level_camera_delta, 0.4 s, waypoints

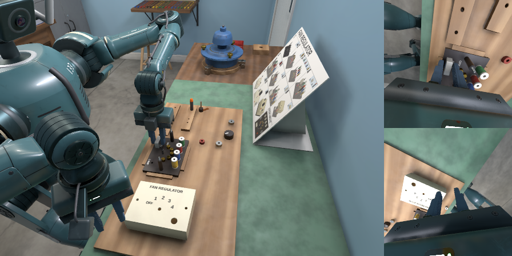R -168 406 214, 0 100 1, -88 0 -47, 30. L -125 508 539, 0 100 -1, 98 0 -20, 23. Base. Camera 548, -2 65 76, 100 3 0

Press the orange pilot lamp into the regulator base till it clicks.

R500500500 L504454505500500500504 B500500500
